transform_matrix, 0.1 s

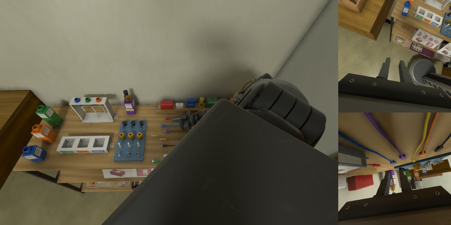R 413 -432 55, 75 43 -50, -49 87 0, 25. L 454 534 357, 40 -30 -87, -60 -80 0, 25. Base. Head -48 53. Camera 100 -55 813, 40 -45 -80, -74 -67 0
right matrix: -0.436 -0.495 0.751 0.413 -0.246 0.869 0.429 -0.432 -0.866 0.003 -0.501 0.055; gripper: 0.025
left matrix: 0.692 -0.605 0.395 0.454 -0.523 -0.797 -0.303 0.534 0.498 0.003 -0.867 0.357; gripper: 0.025
base: 0.000 0.000 0.000
head: -0.837 0.927

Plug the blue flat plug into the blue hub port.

right matrix: -0.438 -0.494 0.751 0.414 -0.247 0.870 0.427 -0.431 -0.864 0.001 -0.503 0.052
head: -0.836 0.927
